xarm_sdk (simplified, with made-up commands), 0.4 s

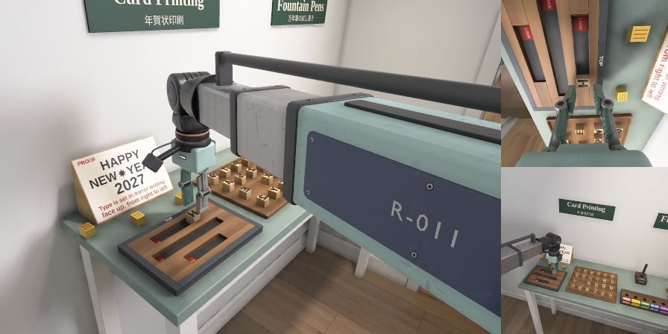R 323 -598 52, 0 0 -100, 71 -71 0, 30. Base. Camera 294 6 434, -12 -89 -44, -99 11 5
arm.set_servo_cartesian([322.7, -597.8, 52.3, 179.9, 0.2, 45.0])
arm.set_gripper_position(266)
base.move(0.0, 0.0, 0.0)

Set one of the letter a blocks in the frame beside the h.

arm.set_servo_cartesian([272.5, -682.8, 62.8, 179.9, 0.2, 45.5])
arm.set_gripper_position(319)
base.move(0.1, -0.1, 0.0)
